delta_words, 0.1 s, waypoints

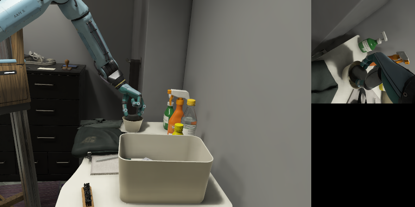R -74 365 1121, 11 94 -32, 95 0 32, 42, tips 15 16 125, 24 74 125, 6 73 126, -9 41 65, -21 39 58. Camera 1166, 2 27 96, 100 -8 0

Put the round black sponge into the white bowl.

R up 1 tipaway 0 open 29t500486500i500517500m500519499r500500500l500500501
